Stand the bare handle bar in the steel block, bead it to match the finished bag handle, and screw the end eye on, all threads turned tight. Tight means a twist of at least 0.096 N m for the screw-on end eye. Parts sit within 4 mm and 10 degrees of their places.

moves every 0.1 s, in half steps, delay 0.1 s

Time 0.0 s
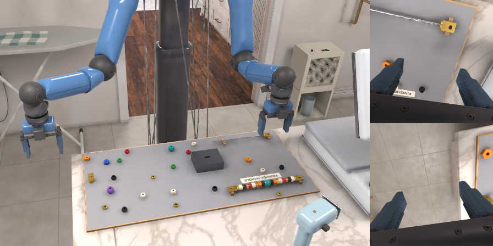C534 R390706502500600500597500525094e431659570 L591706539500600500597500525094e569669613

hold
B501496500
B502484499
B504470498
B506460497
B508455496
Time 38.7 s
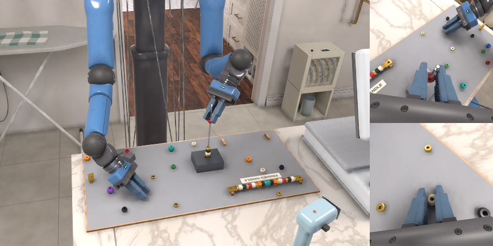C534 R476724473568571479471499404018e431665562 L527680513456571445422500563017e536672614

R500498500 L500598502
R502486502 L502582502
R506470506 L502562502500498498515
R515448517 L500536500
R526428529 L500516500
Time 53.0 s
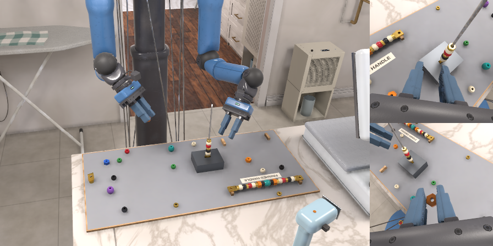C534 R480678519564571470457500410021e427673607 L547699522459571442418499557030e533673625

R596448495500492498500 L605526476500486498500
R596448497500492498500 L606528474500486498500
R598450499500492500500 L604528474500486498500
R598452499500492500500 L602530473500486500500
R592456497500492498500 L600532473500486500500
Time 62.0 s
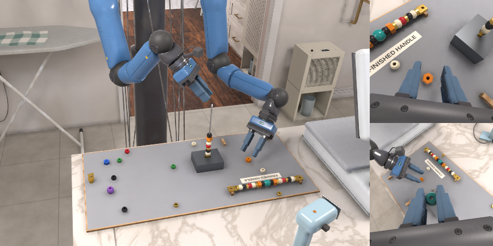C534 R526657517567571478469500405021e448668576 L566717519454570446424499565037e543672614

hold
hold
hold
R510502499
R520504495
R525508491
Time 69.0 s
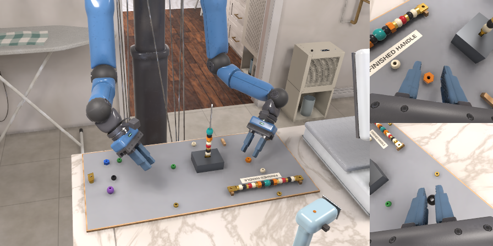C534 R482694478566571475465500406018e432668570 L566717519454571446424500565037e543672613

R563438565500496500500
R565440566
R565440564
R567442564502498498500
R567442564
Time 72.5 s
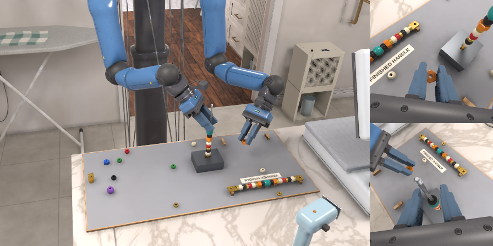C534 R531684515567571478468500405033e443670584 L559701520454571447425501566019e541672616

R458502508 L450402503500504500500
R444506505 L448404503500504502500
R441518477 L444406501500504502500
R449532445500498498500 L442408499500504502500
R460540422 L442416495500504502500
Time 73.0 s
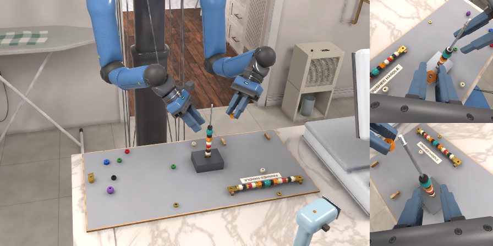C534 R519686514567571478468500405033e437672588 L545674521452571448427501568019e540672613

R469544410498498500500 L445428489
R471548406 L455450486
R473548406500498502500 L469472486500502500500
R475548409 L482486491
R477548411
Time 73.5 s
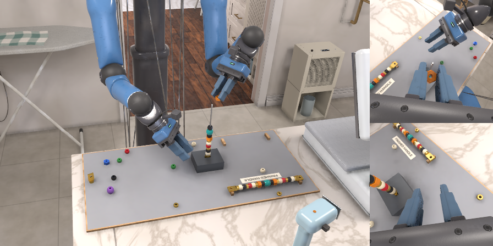C534 R510699490568571480471500404033e439669575 L532657519451571449428500570019e541670604

R477552413498498500500
R481552415 L500500500
R486548431
R489540451
R493526474
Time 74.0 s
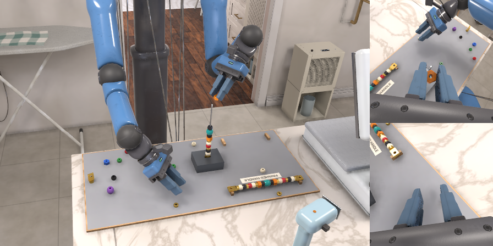C534 R504713467568570480472500404033e442659554 L531657518451571449428500570019e541670603

R498512492
R500504500
hold
hold
hold
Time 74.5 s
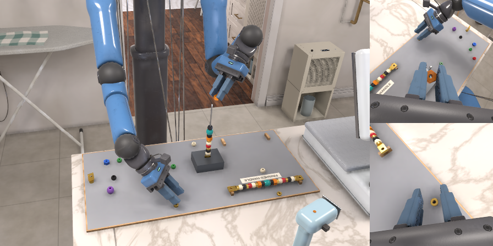C534 R503717463568570480472500404033e442656550 L531657518451571449428500570019e541670603

R500510500 L492502492
R500520500 L487504485
R500528500 L483508483
R500530500500500500478 L481512483
R500520500 L489520489
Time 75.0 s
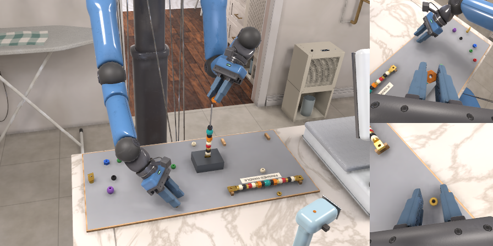C534 R503721463568571480472500404033e443655548 L529658515451571449428500570019e540670602

R500510500 L496532496
L500556500
R500500500 L500578502
R500500500500500500500 L500576502
L500562502500500500518
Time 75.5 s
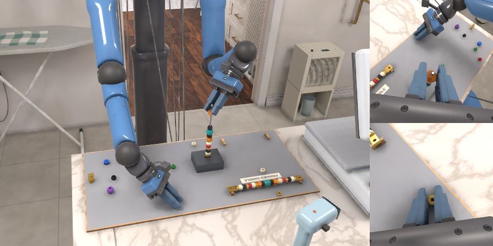C534 R503724463568571480472500404015e443653546 L527671514451571449428500570019e538671609

R500500500500500500495 L500538500
R500498500 L500518500
R500486502
R502470508
R507448522
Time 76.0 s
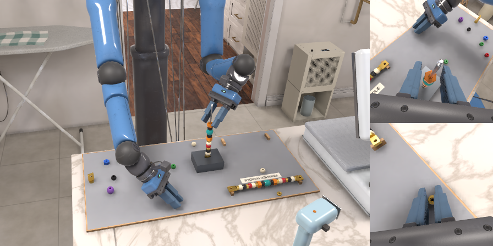C534 R503723463568571480472500404015e443654547 L527681514451571449428500570037e536672614

R510428535
R513416549
R519414561 L502498502
R520416567502502500500 L508500508
R522418567 L517500517
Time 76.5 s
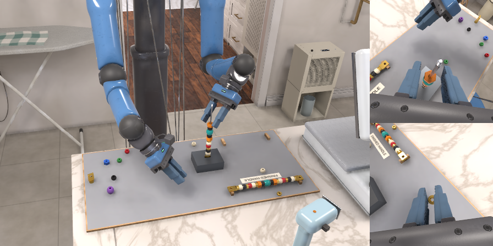C534 R506703474568571480472500404015e441663562 L527681514451571449428500570037e536672614

R524420569 L528502534
R526422572500500498500 L533510550500498500495
R526422574 L515532557500496500500
R528422576 L489554559500494500500
R528424576500500500500 L467570554500492500500
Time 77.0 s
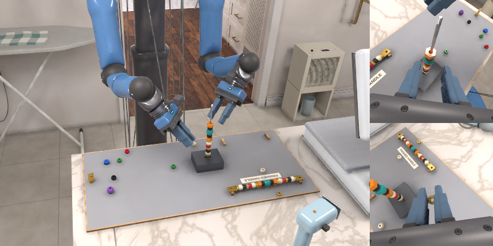C534 R513681493568571479470500405015e441668574 L533684524451571449427500569037e534673623

R530426574 L453578550500492500500
R534430568502500500500 L449584545500490500500
R539436562 L452584539500490500500
R540450546 L460576532500492500500
R535468528 L469564524500494500500
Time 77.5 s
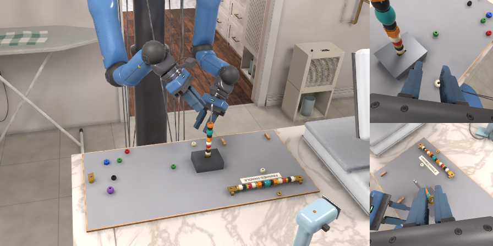C534 R521661513567571478469500405015e445668577 L521706538456571445422500562032e527671647

R521484511 L481544515500496500500
R508494502 L492526506
R502498498 L496512502
L498502500500498500500
hold
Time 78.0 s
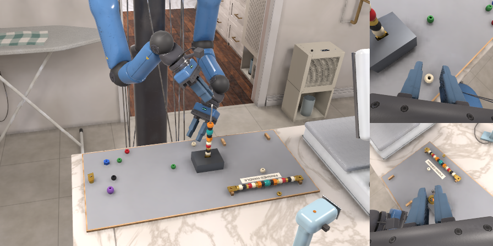C534 R527657517567571479470500405015e449667576 L516717541458571443420500560032e528669653

hold
R508502498500502500500 L500508500
R516504495 L500520500
R520506493 L500528500
R520512493 L500528498500500500480
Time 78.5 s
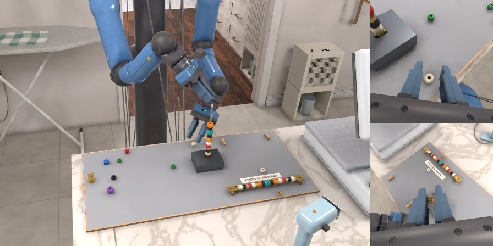C534 R528657516567571478469500405015e449667576 L516719541458571443420500559032e528669653

R514520497 L500520500
R504532500 L498510500
R500556500
R500572500500500500515
R498566502
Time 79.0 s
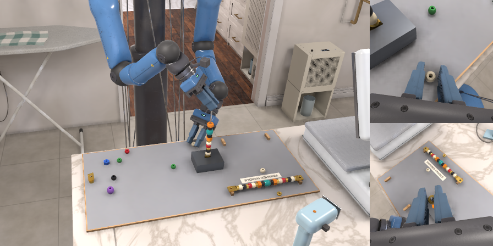C534 R532666515567571478469500405015e448668578 L516724541458571443420500559019e529670652

R498550500
R500528500
L502498500
R500500500 L502486500
L502470498
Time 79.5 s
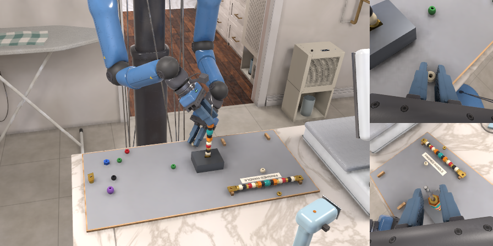C534 R531678515567571478469500405030e444670582 L516724541458571443420500559018e529670652

L506444494500502500500
R498498502 L513420489
R490498503 L521406481
R478500507 L523402475
R457502514500498500500 L525400473502502500500
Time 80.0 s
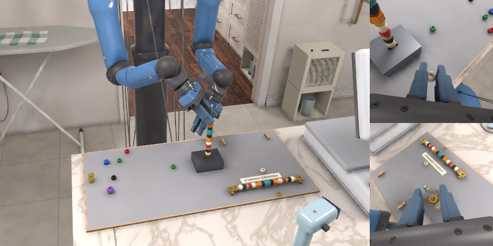C534 R530677515567571478469500405030e444670583 L519706538458571443420500560018e528670650

R437506521500496500500 L528400471
R421518520500492500500 L528400467500502500500
R413530521500486500500 L528402465
R409538519500484500500 L526402461500502500500
R407546519500482500500 L524404459
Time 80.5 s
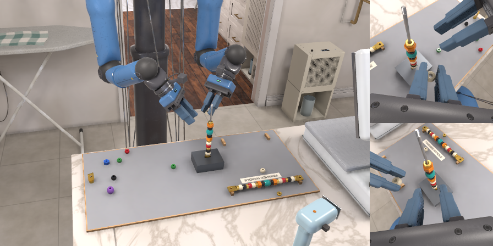C534 R512681520568571483475500403030e433673592 L527678530457571444421500561018e531673631

R407550517500482500500 L518416459500502500500
R407554517500482500500 L512432459
R409554517500480500500 L502456466
R407556517500480502500 L495476478
R407558517500482502500 L495490490
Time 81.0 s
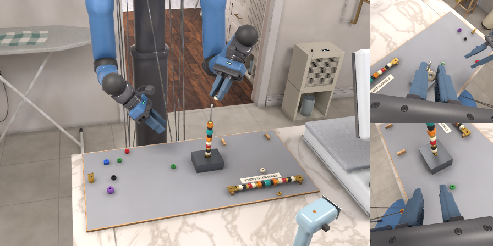C534 R486695525571570495493500400030e427673604 L531658519456571445422500562018e539671607

R411558515500482502500
R415558515500482502500 L500500500
R423558514500482502500
R443552509502486502500
R462540504502490502500
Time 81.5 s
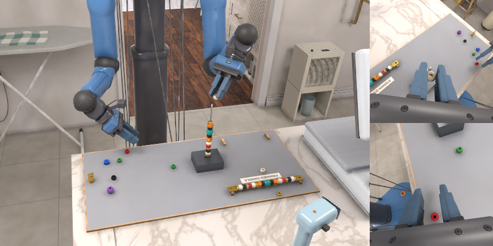C534 R462711530571570506510499400030e428673606 L531657518456571445422500562018e539670605

R480524501
R494510502500498502500
hold
hold
R500500500
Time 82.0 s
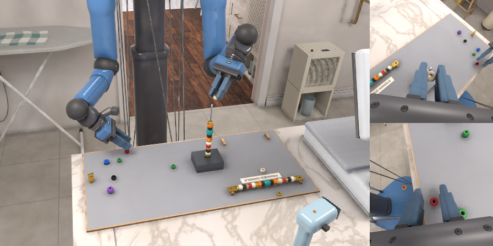C534 R457717530570571510514500401030e428673603 L531657518456571445421500562018e539670605

hold
R500502500 L498500498
R500510500 L494502492
R500518500 L489504487
R500526500 L485508483
